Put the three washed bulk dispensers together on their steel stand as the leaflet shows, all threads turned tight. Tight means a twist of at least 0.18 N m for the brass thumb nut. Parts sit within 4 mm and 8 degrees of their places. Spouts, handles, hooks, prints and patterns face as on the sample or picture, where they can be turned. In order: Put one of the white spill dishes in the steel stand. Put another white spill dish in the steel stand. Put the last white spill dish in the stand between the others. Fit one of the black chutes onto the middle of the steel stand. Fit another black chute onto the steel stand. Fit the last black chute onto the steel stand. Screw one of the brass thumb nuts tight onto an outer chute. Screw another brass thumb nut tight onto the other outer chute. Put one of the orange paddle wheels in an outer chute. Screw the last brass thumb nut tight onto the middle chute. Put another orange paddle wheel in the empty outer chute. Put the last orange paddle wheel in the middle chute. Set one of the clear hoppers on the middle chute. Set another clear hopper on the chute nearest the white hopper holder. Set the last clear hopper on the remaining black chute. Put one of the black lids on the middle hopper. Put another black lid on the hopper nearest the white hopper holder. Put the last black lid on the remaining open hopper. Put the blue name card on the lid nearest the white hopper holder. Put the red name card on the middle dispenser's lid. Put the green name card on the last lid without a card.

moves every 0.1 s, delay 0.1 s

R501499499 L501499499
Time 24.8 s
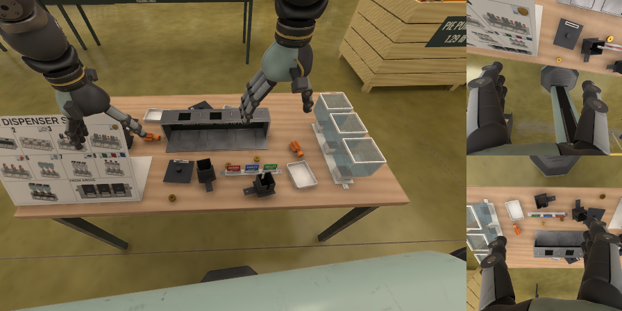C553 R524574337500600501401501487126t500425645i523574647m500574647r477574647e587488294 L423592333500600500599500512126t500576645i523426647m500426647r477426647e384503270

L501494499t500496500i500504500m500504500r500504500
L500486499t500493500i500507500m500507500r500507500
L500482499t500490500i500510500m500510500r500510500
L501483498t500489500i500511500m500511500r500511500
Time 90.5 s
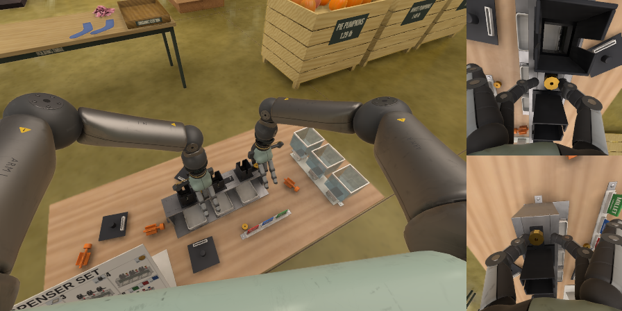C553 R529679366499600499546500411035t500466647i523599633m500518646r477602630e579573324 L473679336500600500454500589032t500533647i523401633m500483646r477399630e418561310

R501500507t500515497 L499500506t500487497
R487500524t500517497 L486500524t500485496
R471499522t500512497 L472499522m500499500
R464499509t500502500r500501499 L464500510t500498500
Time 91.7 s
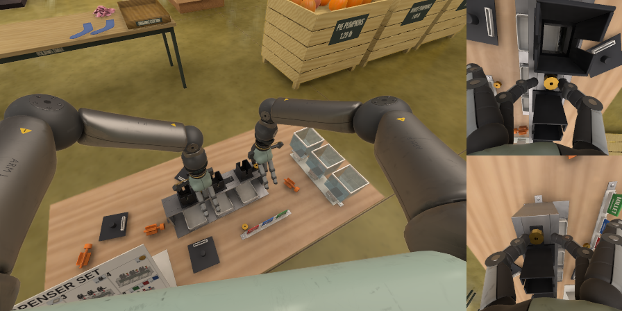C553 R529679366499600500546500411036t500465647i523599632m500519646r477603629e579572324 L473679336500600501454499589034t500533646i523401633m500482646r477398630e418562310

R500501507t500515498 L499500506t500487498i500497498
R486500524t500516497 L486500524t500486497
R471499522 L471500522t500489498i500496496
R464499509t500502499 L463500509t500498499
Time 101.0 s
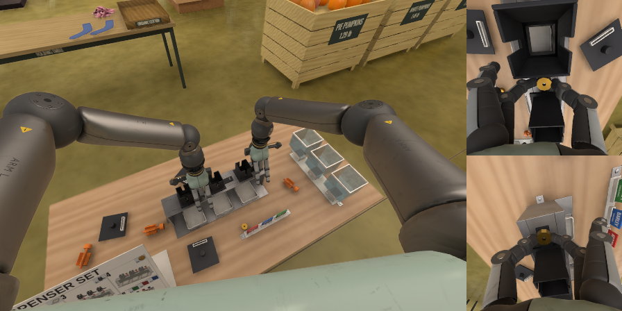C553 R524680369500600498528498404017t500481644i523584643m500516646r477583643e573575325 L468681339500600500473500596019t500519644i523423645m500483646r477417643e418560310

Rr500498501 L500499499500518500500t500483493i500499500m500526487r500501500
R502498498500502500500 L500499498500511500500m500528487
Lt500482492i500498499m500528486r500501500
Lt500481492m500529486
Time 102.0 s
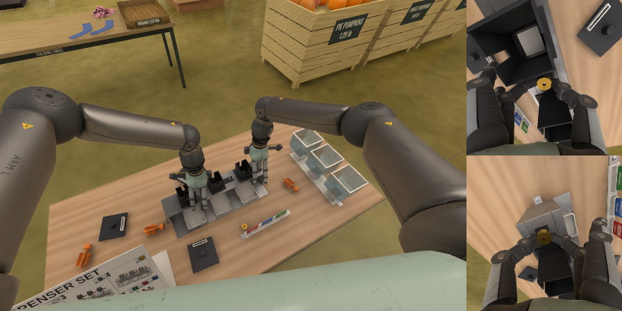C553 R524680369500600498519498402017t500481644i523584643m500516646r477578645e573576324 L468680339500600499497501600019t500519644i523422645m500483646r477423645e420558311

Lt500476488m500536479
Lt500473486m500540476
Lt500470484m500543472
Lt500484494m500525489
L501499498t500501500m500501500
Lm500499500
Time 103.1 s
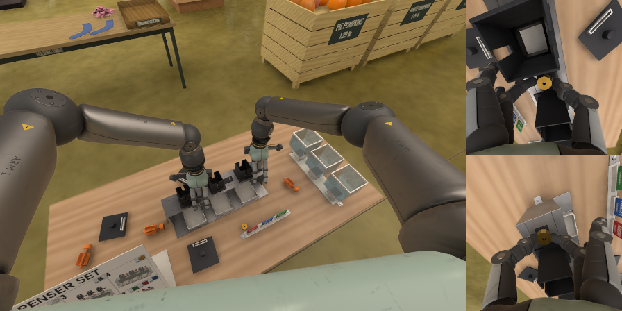C553 R524680369500600498519498402017t500481644i523584643m500516646r477578645e573576324 L468680339500600499484501599024t500522645i523422645m500480647r477422645e419560310

L500499498500477501500e500505499
Li500498499r500498499
L500498499500498500500i500489494r500488494
L500499499i500486492r500484491
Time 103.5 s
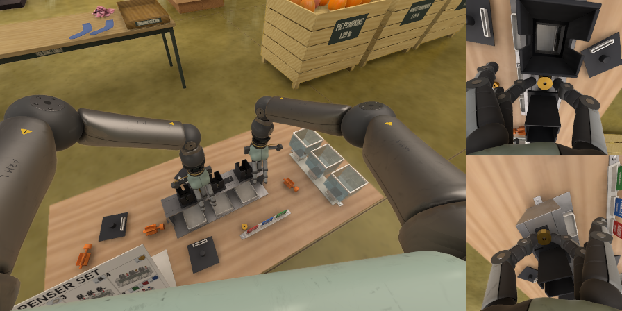C553 R524680369500600498519498402017t500481644i523584643m500516646r477578645e573576324 L468680339500600499454500589027t500523645i523421644m500479647r477421644e418562310

Li500483489
L497499494i500486491r500488491
L491498487i500490493r500491493
L500498487i500494496r500493494
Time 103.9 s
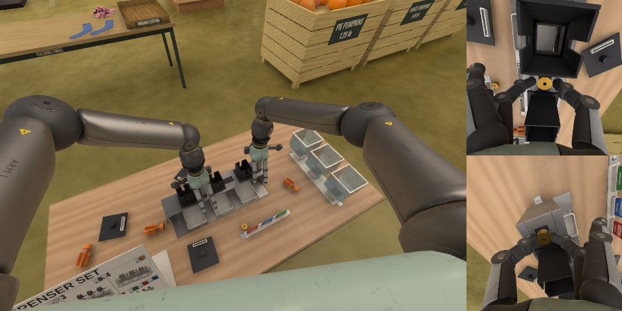C553 R524680369500600498519498402017t500481644i523584643m500516646r477578645e573576324 L468680338500600499455501589027t500523645i523404634m500479647r477405635e417562309

L521499491
L530499493t500498500
L527499489t500493499i500499499
R501498498 L516499498t500485498r500499500
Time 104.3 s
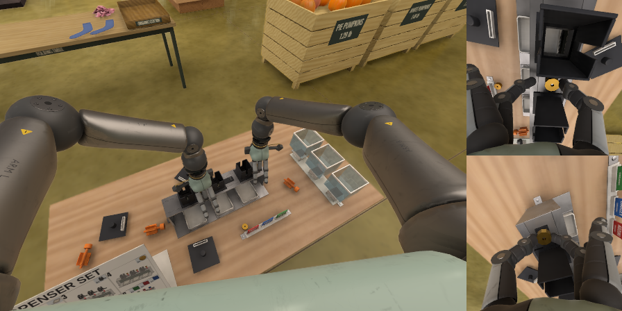C553 R525680369500600498518498402017t500481644i523584643m500516646r477578645e574576324 L471680335498600500453499588039t500535646i523399631m500479647r477399630e419562310

L506500519t500479497
L489500526t500477496
L471499516t500487497
L469499504t500499500i500498498
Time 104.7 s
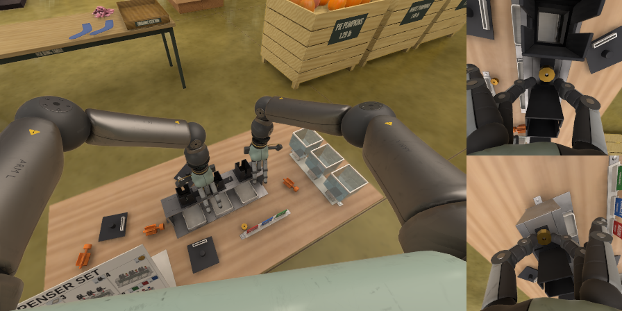C553 R524680369499600498519498402017t500481644i523584643m500516646r477578645e573576324 L470680341500600499454501589026t500523645i523399631m500479647r477397629e419563310

L475499503t500504501
L486500494t500505501m500513497e498496500
L495501476m500520496
L511500471m500521495
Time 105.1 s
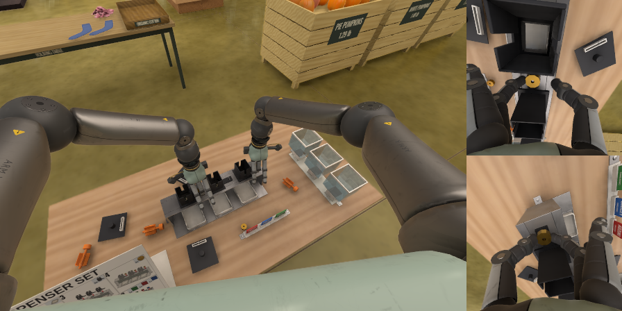C553 R523680369499600498519498402017t500481644i523584643m500516646r477578645e572576324 L464680342501600499454501589039t500521645i523399631m500464649r477398630e414561309

L530499483t500502500i500497497m500508498
L533499492t500501500m500499501
L528499489t500495499m500495502
L517499499t500487498
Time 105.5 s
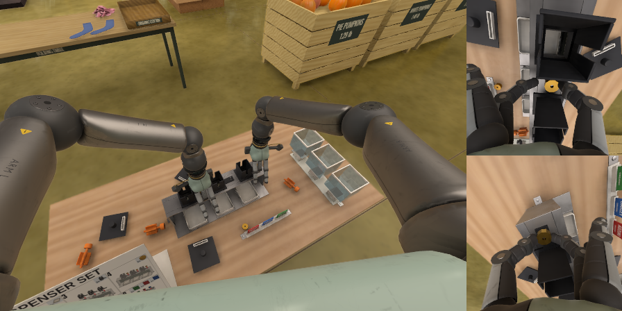C553 R526680369500600498518498402017t500482644i523584643m500516646r477578645e574576324 L471680335498600500453499588034t500534646i523399631m500482645r477398630e419562310

L507499520t500480497
L494499528t500478496
L471499516t500488498
L469498504t500499500
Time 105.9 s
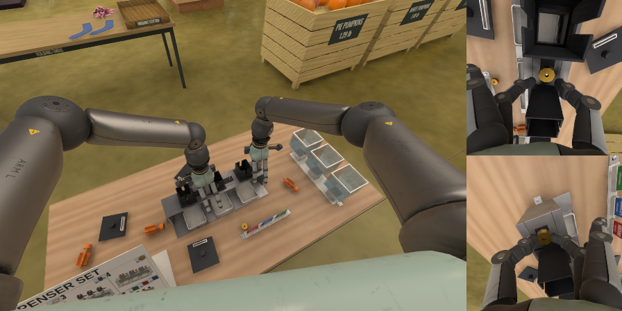C553 R524680369499600498519498402017t500481644i523584643m500516646r477578645e573576324 L470680341500600499454501589027t500523645i523400631m500478647r477398630e420563310

L476499503t500503501m500506499
L486500494t500504501m500514497
L496501476m500520496e496498499
L512500471m500521495
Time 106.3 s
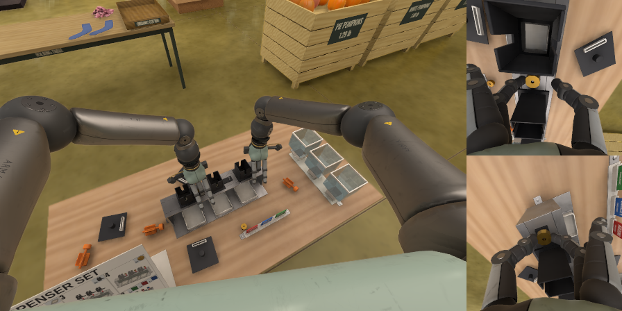C553 R523680369499600498519498402017t500481644i523584643m500516646r477578645e572576324 L464680342501600499454501589039t500522645i523400631m500465649r477398630e414562309

L531499483m500507498
L532499492m500499501
L528499489m500495502
L518499496500497498500t500487498
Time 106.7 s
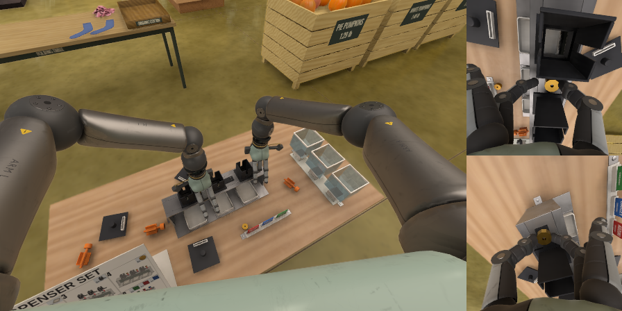C553 R525680369500600498518498402017t500482644i523584643m500516646r477578645e574576324 L471680335498600500453499588034t500534647i523400631m500482645r477398630e419562310

L510499513500490498500t500481497
L504499519500485498500t500477496
L496499510499483499500t500480495
L489499500500481500500t500496499
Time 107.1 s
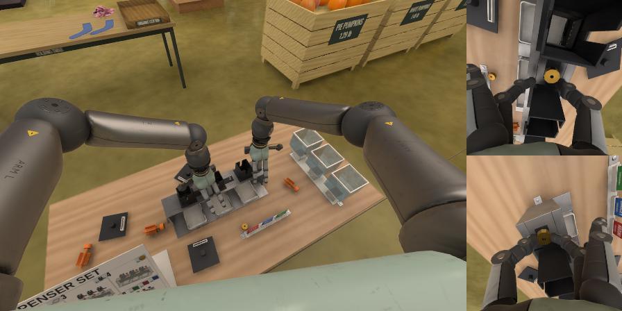C553 R524680369500600498518498402017t500481644i523584643m500516646r477578645e573576324 L473680339500600500441500580029t500525645i523400631m500478646r477398630e420564310

L489499495500481500500t500502500
L490499493500485500500t500504501
Lt500505501e496500499
L492500492499498502500t500505501
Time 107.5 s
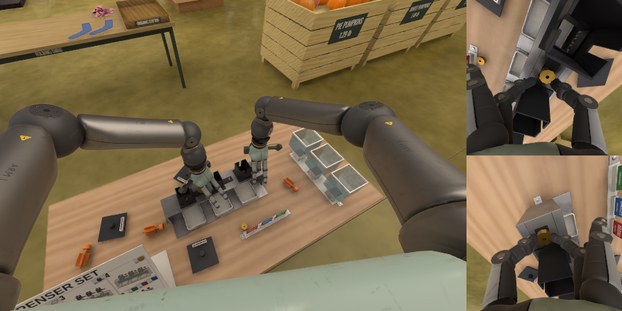C553 R524680369499600498519498402017t500482644i523584643m500516646r477578645e573576324 L470679340501600500422501562024t500520644i523400631m500478646r477398630e415566308

Lt500506501
hold
Lt500505501
Lt500500501i500498498m500501500r500500499
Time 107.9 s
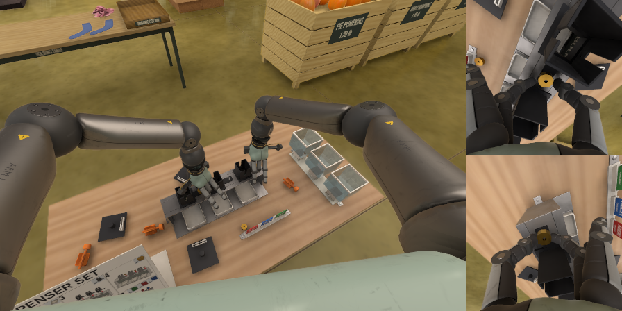C553 R524680369499600498518498402017t500481644i523584643m500516646r477578645e573576324 L468680339500600499421500561028t500524645i523400631m500478646r477398630e415565308

L501500500t500495500m500505500
L503501501
Lt500494499m500505500
Lt500494500m500505500
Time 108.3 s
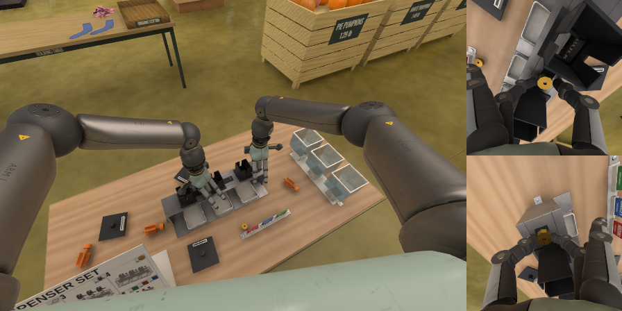C553 R524680369500600498518498402017t500482644i523584643m500516646r477578645e573576324 L469680339500600499421500561024t500523645i523400632m500481647r477401632e416566309

L500498498t500499500m500501500
L501497498500501500500t500487495i500499499m500518492r500497498
L501498498500508500500t500475488i500502501m500535480r500501500
Rt500530484m500456469 L501499499500516500500t500467481i500505504m500544469r500503503
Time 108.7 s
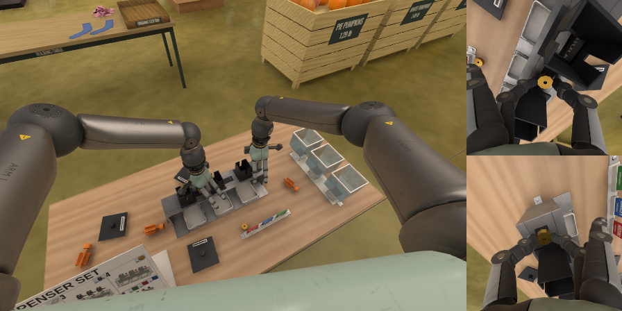C553 R524680369500600498518498402017t500482644i523584643m500516646r477578645e573576324 L469680339500600499421500561020t500521646i523400632m500483647r477402633e416565309

L501499499500519499500t500468482i500506505m500543471r500506505
L501498499500520499500t500468483i500505503m500543471r500506505
L501498499501520500500i500503502r500507505
L501498499501519500500i500502502
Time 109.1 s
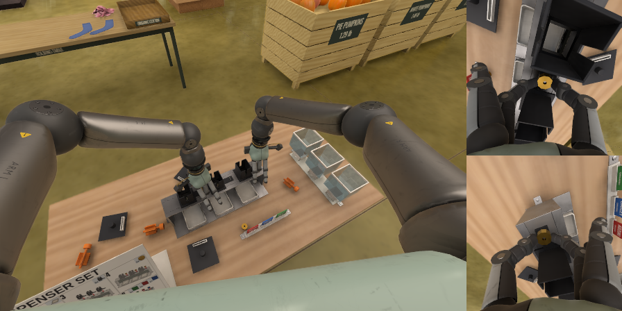C553 R524680369500600498518498402017t500481644i523584643m500516646r477578645e573576324 L469680339500600499439501579017t500519644i523408638m500485646r477405636e417564309

L501498499500512500500i500505503
L501498499500505500500i500504503r500504502
Li500501501r500504503
Lr500505503
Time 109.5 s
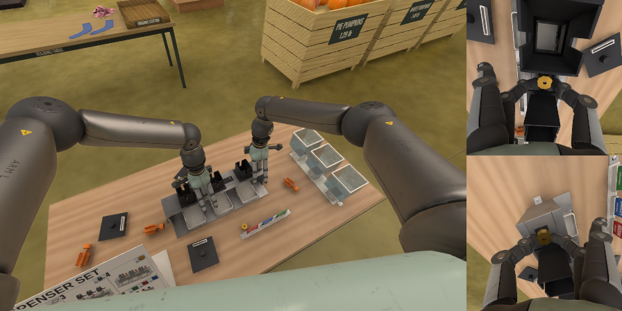C553 R524680369500600498518498402017t500481644i523584643m500516646r477578645e573576324 L469680339500600499454501589017t500519644i523414642m500485646r477411640e418563310

Rt500524489i500504498m500464479 Lt500476488i500498498m500535480
Rt500508497i500501499m500486495 Lt500491497i500501500m500513495r500500499
R501499498t500499500i500499500m500500501 L501499499t500501500i500502501m500500501r500497498
Ri500499501m500501500 Lm500499500
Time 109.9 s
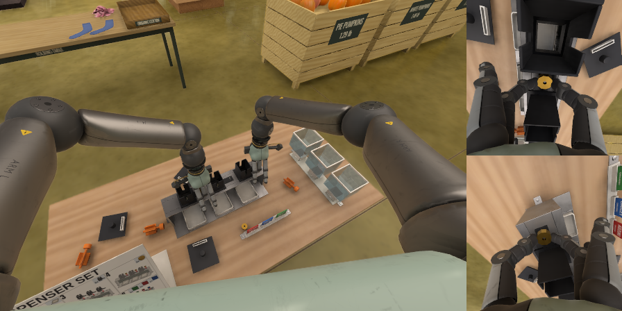C553 R524680369500600498518498402018t500481644i523585642m500516646r477578645e573576324 L469680339500600499454501589018t500520644i523415643m500484646r477416643e418563310

L501498499t500501500
Rt500500499m500501499 L501499499m500500499
Rt500498500i500502499m500504500r500504498 L500500499t500502500i500495497m500497500r500499499
Rt500493500i500508495m500508500r500511494 Lt500506500i500494496m500492500r500494496
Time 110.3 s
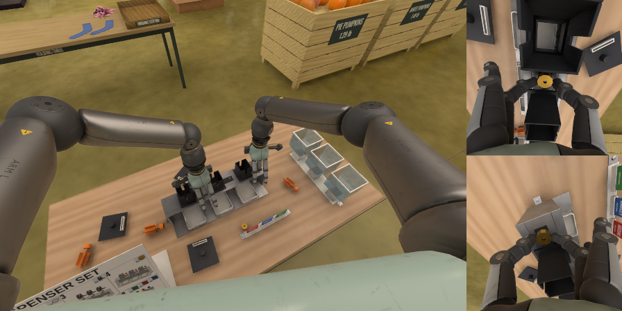C553 R524680369500600498518498402022t500479644i523585643m500519647r477578645e573576325 L469680339500600499454501589022t500522645i523419645m500482646r477413641e418562310

R501498498t500488500i500509494m500511500r500514492 Lt500512499i500488493m500487500r500490493
Rt500488500i500513491m500510500r500514492 L500498499t500511500i500483488r500488492
R500496499t500493500i500509493r500513491 L500496499t500506500i500485490r500491493
R500487499i500505496r500511492 L500487499i500491493m500497500r500494495e500491501
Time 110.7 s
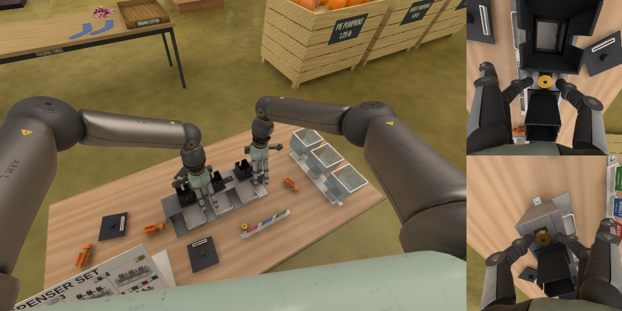C553 R525680369500600498518498402041t500470645i523593637m500528647r477591638e573576325 L469680339500600499454501589041t500530645i523412641m500472646r477404635e417563310

R501479497500501500500i500504497r500506495 L498476498r500497497e495484500
R504478487500505500500i500504497 L494466494501501499500i500494494r500496496e486478498
R507483474500510500500r500504496 L488461490501502498500i500494495e476473494
R505491459500516500500i500504496 L478463483501502498500
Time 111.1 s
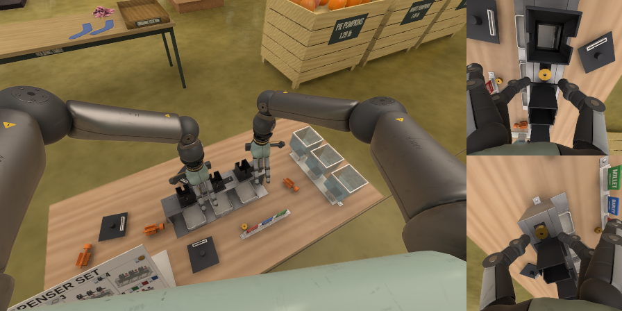C553 R525673367500600498515498401046t500467645i523598633m500531647r477600632e578573324 L468671338500600500455500589046t500533645i523403634m500469646r477400632e414556309

R500500448500522500500e524500492 L467471477501502497500
R495509443500528499500i500504496r500504496e516506493 L457484472501503496500
R490513445500533499500r500504496e508515493 L451494469502504496500
R485518449500535500500i500504496 L451507469502504495500
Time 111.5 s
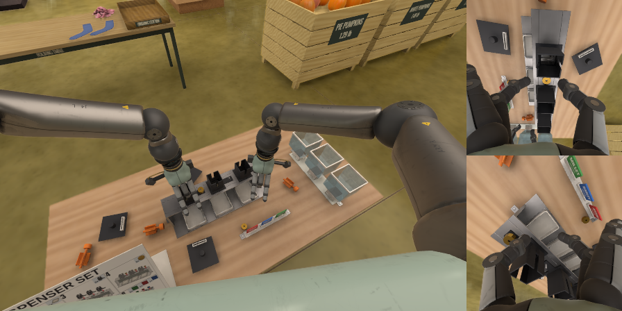C553 R526673347499600500482499402046t500467645i523599633m500531647r477599632e589574321 L454659330505600502458500591046t500533645i523397629m500469646r477401632e394547300

R484521453500535500500e492521496 L453518471501505495500e450519455
R481527456500534499500e483519500 L459529475502505495500e460527457
R479532458500533499500e479525498 L465539478502504495500e469532461
R480537464500529500500 L472547482502504496500e481534470
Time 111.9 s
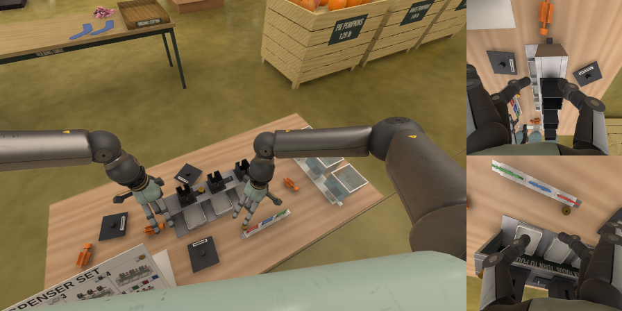C553 R519683326500600501435500424046t500467645i523598633m500531647r477599632e587582319 L435666318513599505465500594046t500533645i523398629m500469646r477401632e373553281

R484539473500522500500i500504496 L480551487502504497500
R492535484500515500500 L489549492501503497500e500533491
R497527492500510500500e494522489 L494545495501502498500
R500514497 L498535497501501499500
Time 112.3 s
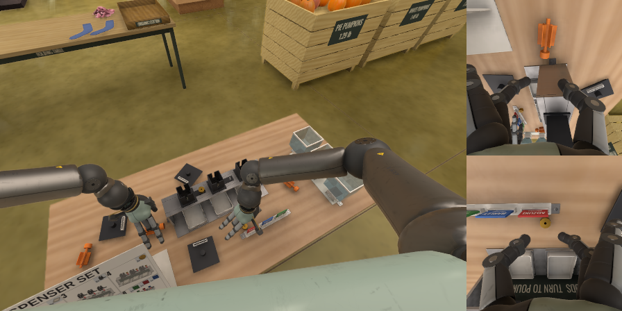C553 R513699314501600501413501451046t500467645i523598633m500531647r477599632e579595316 L426688312518598506470500595046t500533645i523398629m500469646r477401632e369567272

R501504499501501500500i500504496 L500524499501501499500
L501512499
R501499499500500501500
Ri500506494
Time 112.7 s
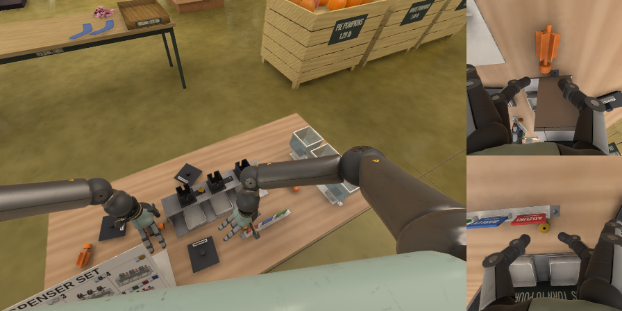C553 R512703314501600501411501454046t500467645i523598633m500531647r477599632e578599313 L424699312520598506472500596046t500533645i523398629m500469646r477401632e370574272

hold
hold
Ri500504496
R501499500 L501499500
R502500501
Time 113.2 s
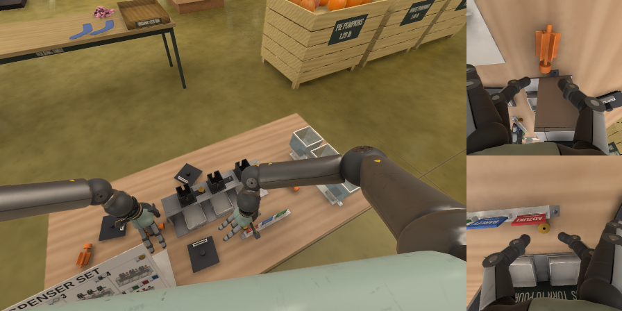C553 R512703314500600501411501454046t500467645i523599632m500531647r477599632e579599313 L425699312520598506471500596046t500533645i523398629m500469646r477401632e370574272

L502499500
hold
Ri500504496
hold
R500502499t500502500m500497500r500503497 L500502499t500497500m500502500r500497497
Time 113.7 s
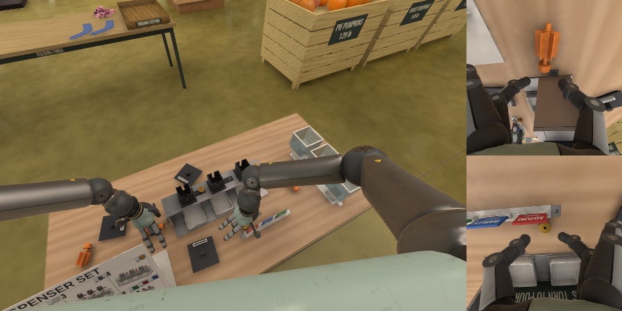C553 R512703314500600501411501454046t500467645i523598633m500531647r477599632e579599313 L425699312520598506471500596046t500533645i523398629m500469646r477401632e371574273

R499508498t500504500m500495500 L500509499t500495500m500504500
R499514498 L500516498
R500517498t500504500m500495500 L500519499t500495500m500504500
R501517498t500504500m500495500 L500519499t500495500m500504500
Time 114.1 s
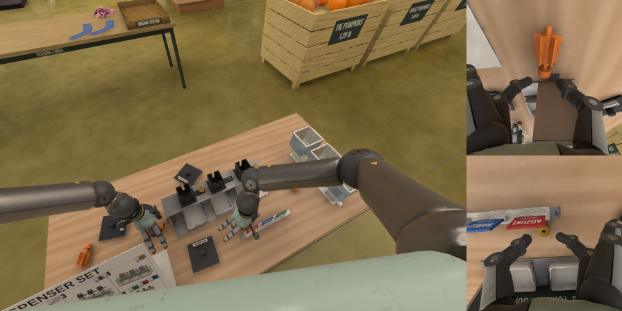C553 R512708314500600501411501454040t500470645i523598633m500527647r477599633e578600313 L425704312520598506471500596039t500529645i523398629m500473646r477401633e372577273

R501513499t500504500m500495500 L500515499t500495500m500504500
R501509499t500504500m500495500 L500510499t500495500m500504500
Rt500504500m500495500 L501504499t500495500m500504500
Rt500504500m500495500 L501500499t500495500m500504500
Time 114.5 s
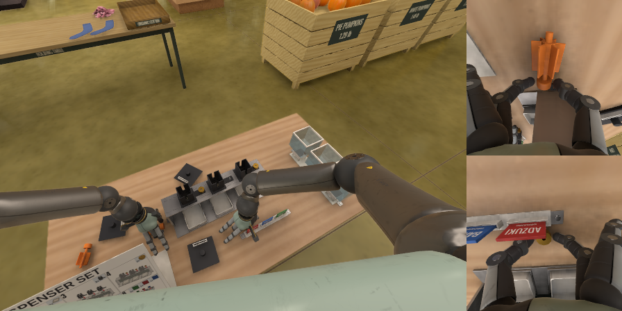C553 R512713314500600501411501454030t500474645i523598633m500521647r477598633e577603311 L424711312520598506471500596029t500524645i523398629m500477646r477401633e374581274

Rt500504500m500495500 Lt500495500m500504500
Rt500504500m500495500 Lt500495500m500504500
Rt500504500m500499500 Lt500499500m500500501
Rt500505499i500504497m500491497r500503497 Lt500494498i500502501m500510497r500497498
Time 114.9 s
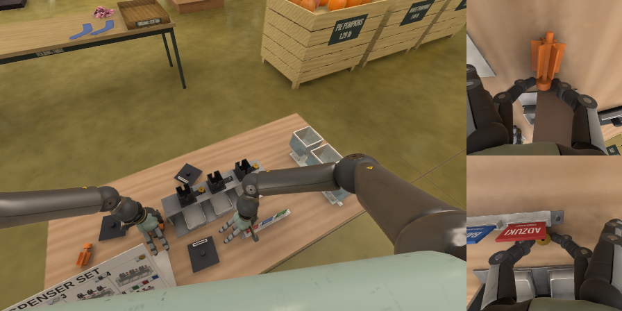C553 R512713314500600501411501454023t500477645i523598633m500518647r477598633e577603311 L424711312520598506471500596023t500520645i523398629m500479647r477401633e374581274

R500494499500499500500t500512496i500501499m500481492r500501500 L501494499t500487495i500504504m500521492r500501500
R500483499500496500500t500518493i500497502m500471486r500497502 L501482499500503500500t500482492i500506505m500529486r500504503
R499469503500490500500i500493505r500495504 L501468500500508500500i500506505m500527487r500506505
R498457508500481500500t500519492i500494505m500473486r500494505 L501455500500514500500t500481492i500506505m500527487r500506505e490470500
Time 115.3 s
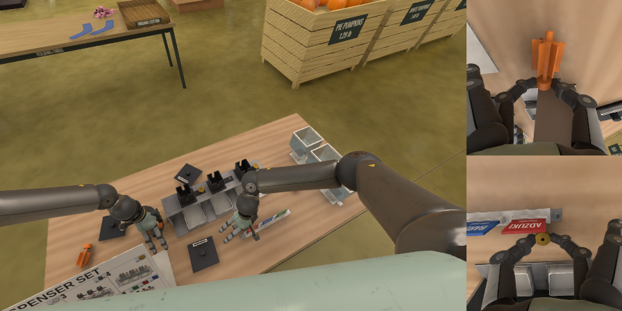C553 R512708314500600501413501450019t500479644i523597633m500515646r477597634e578602312 L424706312520598506475500597019t500519645i523402633m500482646r477403634e373579274

R495453514500473500500i500493505m500473487r500493505 L502447499500521500500i500506505r500507505
R494457520500468499500i500493504 L503444499500527500500i500507505
R492464523499466499500t500518493i500494504e488469518 L506445500499531500500r500504503
R491470524499467500500i500493504r500496503e488471515 L510450501499533500500r500505503
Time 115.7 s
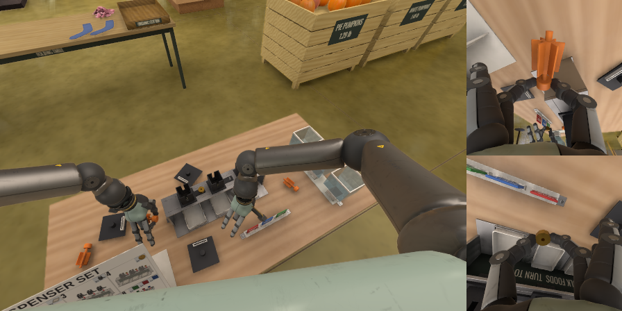C553 R509689321500600501441501419019t500479644i523589639m500515646r477589640e577590319 L425683312521598499509499600019t500518644i523409639m500482646r477410639e369565273

R491474526500467500500i500493504r500495503 L516455503499534500500i500503502
R492477526500466500500 L523460506499533501500i500504502r500502501
R491478528500466500500i500496502r500499500 L532465511500532501500r500502501
R489479532500467500500i500497502r500499500 L542472515500532500500r500502501e537481541
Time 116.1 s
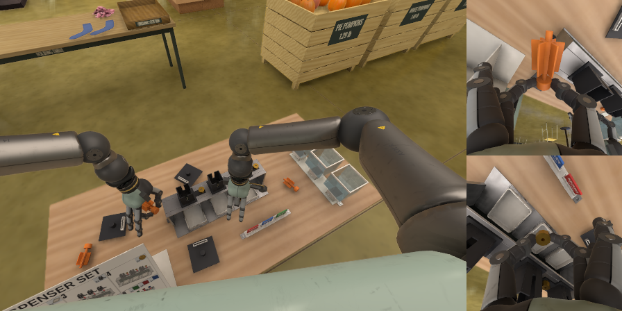C553 R505679332500600500489500401019t500479644i523582643m500515646r477584643e572579324 L433664314517598489556500583019t500518644i523414641m500482646r477414642e372554279

R487480537501468500500i500497501r500498501 L548479517499530500500i500503502e546484545
R486483539501471500500 L548486516500524500500i500504502r500503501e547489539
R487490535500477500500i500499500r500496502 L542492512500517500500e541495530
R490500526500484500500i500499500 L530500507500512500500i500501500r500503501
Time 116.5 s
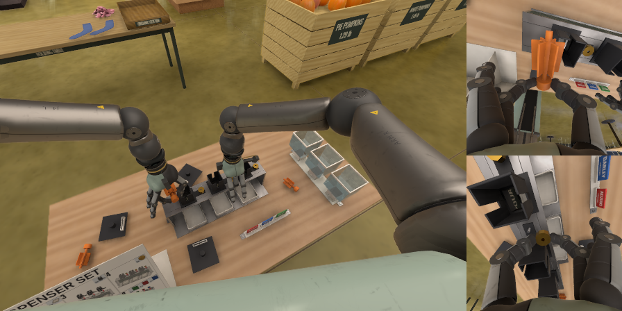C553 R498671349501600501534501406019t500479644i523579645m500515646r477583643e563569327 L452656320511598483585500553019t500518644i523418644m500482646r477417643e389546296

R494504516501490501500 L518503503500507500500i500501500r500504502
R498503505 L507502500i500502501r500504502
R500500500501499500500r500498501
L500499499501500499500i500503501
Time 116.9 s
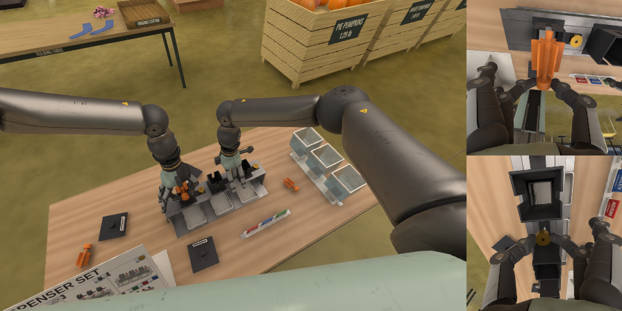C553 R496672355500600501545501411019t500479644i523578645m500515646r477580644e557568328 L459657322509598481589500546019t500518644i523420644m500482646r477421645e398547302

hold
hold
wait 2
R501499498 L500500498
hold
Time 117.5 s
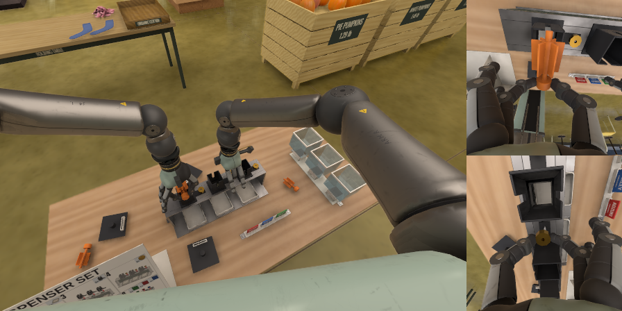C553 R496672355500600501545501411019t500479644i523578645m500515646r477579645e557568328 L459657322510598482589499545019t500518644i523422645m500482646r477422645e398547302

R501499498
hold
hold
R500504499499499500500
